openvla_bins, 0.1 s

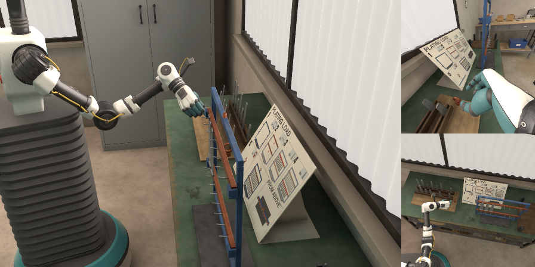R 24 -81 1580, 69 61 40, 10 47 -88, 17, tips 15 24 124, 15 69 126, 6 43 74, -10 40 66, -21 39 59. Base. Camera 1681, -3 -87 -49

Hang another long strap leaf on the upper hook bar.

128 128 128 128 128 128 44 128 128 128 128 128 128 128 128 128 128 128 128 128 128 128 145 138 128
